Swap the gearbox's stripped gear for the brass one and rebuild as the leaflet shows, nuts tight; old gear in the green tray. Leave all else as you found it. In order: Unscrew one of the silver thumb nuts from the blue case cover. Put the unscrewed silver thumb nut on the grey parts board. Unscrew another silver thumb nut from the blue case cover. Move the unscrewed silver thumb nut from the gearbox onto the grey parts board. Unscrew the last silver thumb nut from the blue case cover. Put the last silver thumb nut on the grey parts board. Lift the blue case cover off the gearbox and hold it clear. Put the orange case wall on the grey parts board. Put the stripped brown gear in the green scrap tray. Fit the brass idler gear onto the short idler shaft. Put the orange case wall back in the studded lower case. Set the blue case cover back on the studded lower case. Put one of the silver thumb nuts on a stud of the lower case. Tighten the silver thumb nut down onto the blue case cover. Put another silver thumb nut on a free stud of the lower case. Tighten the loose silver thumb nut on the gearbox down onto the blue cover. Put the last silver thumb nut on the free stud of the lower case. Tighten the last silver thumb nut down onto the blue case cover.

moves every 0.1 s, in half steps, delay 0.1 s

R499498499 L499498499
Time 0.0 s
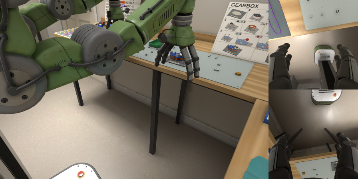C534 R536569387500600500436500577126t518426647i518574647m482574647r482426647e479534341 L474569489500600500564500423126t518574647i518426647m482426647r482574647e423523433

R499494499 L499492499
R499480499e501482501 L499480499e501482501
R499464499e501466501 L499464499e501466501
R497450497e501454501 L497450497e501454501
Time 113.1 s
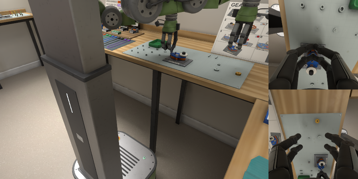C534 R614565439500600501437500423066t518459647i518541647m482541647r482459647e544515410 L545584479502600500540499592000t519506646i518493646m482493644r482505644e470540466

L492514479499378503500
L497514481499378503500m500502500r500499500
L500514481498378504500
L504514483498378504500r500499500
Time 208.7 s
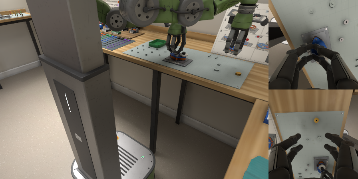C534 R612571439500600500436501423066t518459647i518541647m482541647r482459647e542525411 L551584468501600500577499564000t518506646i518493646m482493645r482507645e477542463

L484518486498382501500
L488518484499378503500
L493516481500378504500
L496516482500376504500
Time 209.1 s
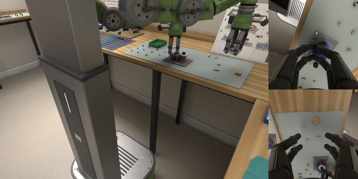C534 R612571439500600500436501423066t518459647i518541647m482541647r482459647e542525411 L550584464501600500502500600000t518506646i518493646m482493645r482506645e474540462

L501516483499376503500
L504516483499378503500
L509516488499378503500
L509514492499384503500e512488497
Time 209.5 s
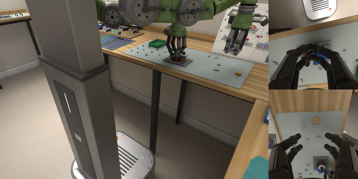C534 R612571439500600500436501423066t518459647i518541647m482541647r482459647e542525411 L551584461502600500431501573000t518506646i518493646m482494645r482506645e475537461

L505500497499426503500m500503500r500498500
L498486501498472504500
L498484504m500503499
L499488506499498498500r500497499
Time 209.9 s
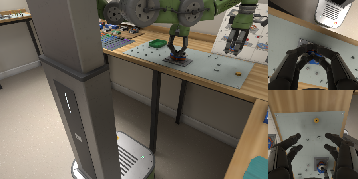C534 R613571439500600500436500423066t518459647i518541647m482541647r482459647e542525411 L553583461499600500407499536000t518506646i518493646m482494646r482507646e477533461

hold
L496498500
hold
hold
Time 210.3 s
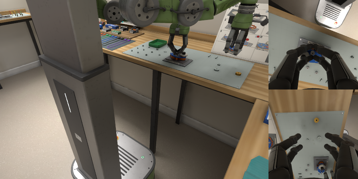C534 R612571439500600500436501423066t518459647i518541647m482541647r482459647e542525411 L553582461500600500407500536000t518506646i518493646m482494645r482507646e477533461

L492500502500550500500
L485498507500598500500
L482498509500618500500
L484498512500620500500
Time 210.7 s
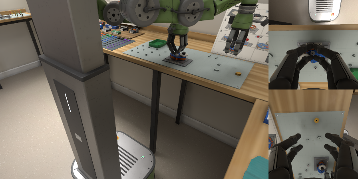C534 R612571439500600500436500423066t518459647i518541647m482541647r482459647e542525411 L551582462500600500441500581000t518506646i518493646m482494645r482507646e475536461

L490500514501620502500
L495500515501620502500
L501500516500620500500
L503500517500620500500r500496499
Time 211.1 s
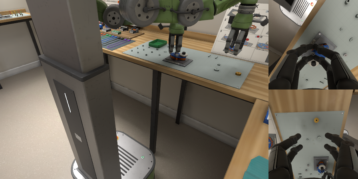C534 R612571439500600500436500423066t518459647i518541647m482541647r482459647e542525411 L550582466500600500526500597000t518506646i518493646m482494645r482507646e475539462

L507498515500620500500
L507500512500610500500
L504516507502570499500
L498528501502518499500m500504499
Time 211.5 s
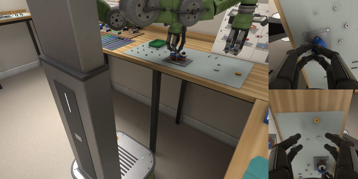C534 R612571439500600500436500423066t518459647i518541647m482541647r482459647e542525411 L552583468500600500583500556000t518506646i518493646m482494646r482507646e478541463

L491520496500454500500e491518501
L483518492500406500500e486514497
L484518486501382502500
L488518484499378503500
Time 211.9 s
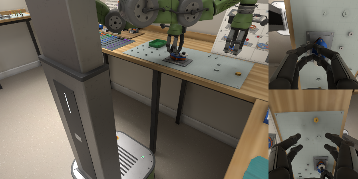C534 R612571439500600500436501423066t518459647i518541647m482541647r482459647e542525411 L550584466501600500544499590000t518506646i518493646m482493645r482506645e476543463

L491518482499376503500
L494518483499376503500r500498500
L498518482499376503500m500503500
L501518483498378504500
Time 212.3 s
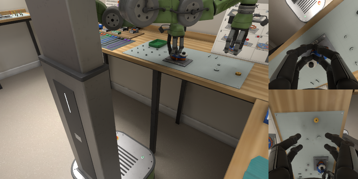C534 R612571439500600500436501423066t518459647i518541647m482541647r482459647e542525411 L550584463502600500458501591000t518506646i518493646m482494645r482506645e474539461

L508516486498378504500e510486496
L510514489498386504500e516490495
L504500495498426504500r500498500e512488497
L497486499499478503500
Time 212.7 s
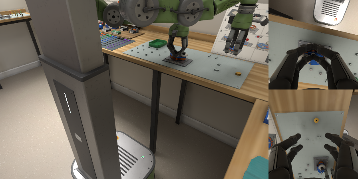C534 R612571439500600500436500423066t518459647i518541647m482541647r482459647e542525411 L553584460501600501408500539000t518506646i518493646m482493645r482506645e477536460

L490484504498542501500m500503499r500498499
L484490508498592501500
L481496512500614500500
L485498514500618500500
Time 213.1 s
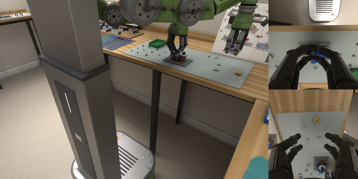C534 R612571439500600500436500423066t518459647i518541647m482541647r482459647e542525411 L551582462500600500441500581000t518506646i518493646m482494646r482507646e475537461

L492500517500620500500
L497500518500620500500
Re503498501 L502498518500620500500e511520507
L503498517500620500500r500497499
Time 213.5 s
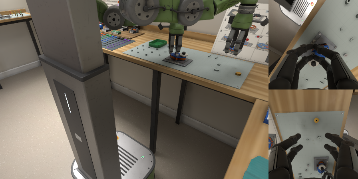C534 R613571439500600500436500423066t518459647i518541647m482541647r482459647e542525411 L550582466500600500526500597000t518506646i518493646m482494646r482507646e476541462

L505498516502620499500
L507500512502612499500
L504516507500570500500
L498528501500518500500m500503499
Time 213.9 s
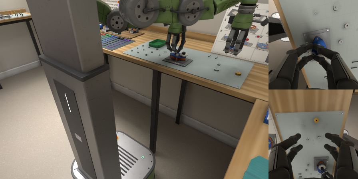C534 R612571439500600500436500423066t518459647i518541647m482541647r482459647e542525411 L552584468500600500584500554000t518506646i518493646m482494646r482507646e478544463

L491522496502456499500
L485518491501406502500
L484518486499382503500
L488518484499376503500
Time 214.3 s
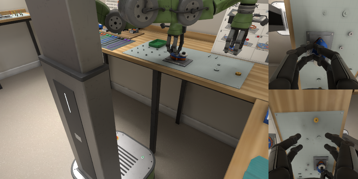C534 R612571439500600500436501423066t518459647i518541647m482541647r482459647e542525411 L550584466501600500545500589000t518506646i518493646m482493645r482506645e476543463

L491516482499376503500
L496516482500376504500
L498516482500378504500
L502516485499378503500
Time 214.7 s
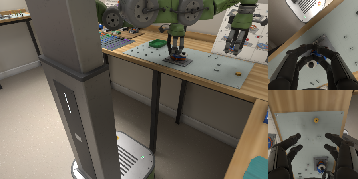C534 R612571439500600500436501423066t518459647i518541647m482541647r482459647e542525411 L550584463501600500458500591000t518506646i518493646m482493645r482506645e475539461

L506516487499378503500
L508514490499384503500e512486497
L504500495499426503500e509488499
L497486499497480502500
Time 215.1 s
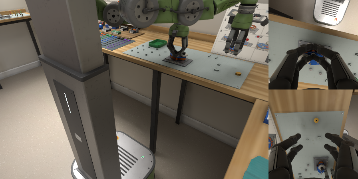C534 R612571439500600500436500423066t518459647i518541647m482541647r482459647e542525411 L553584460500600501408500539000t518506646i518493646m482493645r482507645e477535460

L490484504498542501500
L484490508500592500500
L483496511500614500500
L485498514500620500500
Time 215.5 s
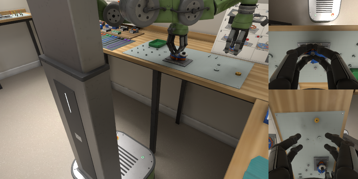C534 R612571439500600500436500423066t518459647i518541647m482541647r482459647e542524411 L551582462500600500441500581000t518506646i518493646m482494646r482507646e475537461

L492498517500620500500
L497500518501620502500
L502498518501620502500
L503500517500620500500
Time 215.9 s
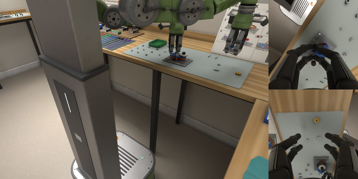C534 R612571439500600500436500423066t518459647i518541647m482541647r482459647e542524411 L550582466500600500526500597000t518506646i518493646m482494646r482507646e476540462

L505498516500620500500r500496499
L507500512500612500500
L504516507500570500500m500504499
L498530501502516499500
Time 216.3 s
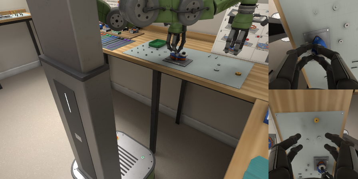C534 R612571439500600500436500423066t518459647i518541647m482541647r482459647e542524411 L552583468500600500584500554000t518506646i518493646m482494646r482507646e478542463

L491522496502454499500
L484518489500406500500
L484518486499382503500m500504499e485502495
L488518484499378503500r500497499
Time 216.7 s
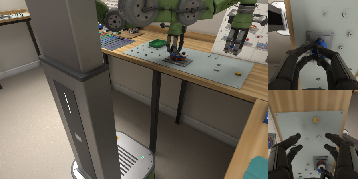C534 R612571439500600500436501423066t518459647i518541647m482541647r482459647e542524411 L550584467501600500544500590000t518506646i518493646m482493645r482506645e476542463

L491518482499378503500
L495518480499376503500
L497516480499376503500
L503516482499378503500r500498500
